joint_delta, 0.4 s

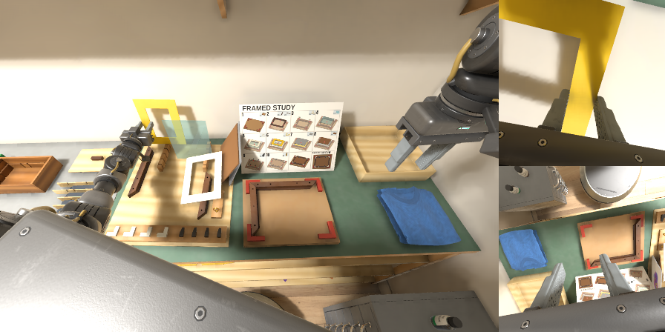R joints 133 24 -114 117 -68 33 157, 449 -170 462, 0 0 -100, -42 91 0, 50. L joints 13 35 9 55 -4 8 30, 628 692 157, 94 32 -11, -33 95 1, 36. Torso joints 834. Base. Head 20 52. Camera 120 26 763, 58 21 -79, 34 -94 0

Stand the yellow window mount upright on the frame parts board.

L494485507484525557490465 B500500500 E500500
